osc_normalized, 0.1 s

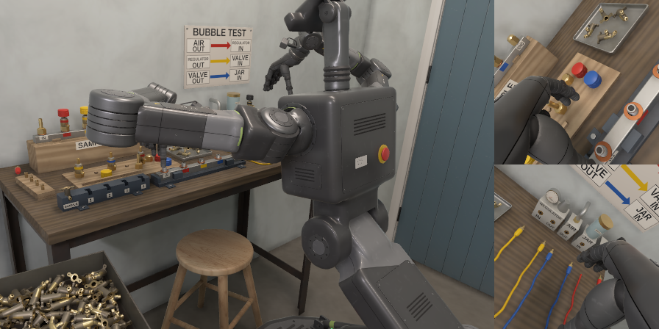R 452 -222 235, 0 0 -100, 100 0 0, 96, tips 15 -12 123, 21 106 124, 4 106 125, -13 107 122, -28 104 102. L 475 251 68, -1 0 -100, -93 38 1, 91, tips 16 8 124, 24 -98 125, 6 -100 126, -10 -40 66, -21 -39 60. Base. Camera -509 857 479, 67 -66 -35, -69 -73 6

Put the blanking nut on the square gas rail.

[0.000, 0.000, 0.000, 0.000, 0.000, 0.000, -1.00, 0.000, 0.000, 0.000, 0.000, 0.000, 0.000, 0.000, 0.000, 0.000, 0.000, 0.000, 0.000, 0.000, 0.000, 0.000, 0.083, -0.024, 0.013, 0.000, 0.000, 0.000, -0.45, -0.006, -0.009, -0.001, -0.001, 0.020, -0.002, 0.000, 0.029, 0.000, 0.000, 0.000, 0.000, 0.000, 0.000, 0.000, 0.000, 0.000, 0.000]
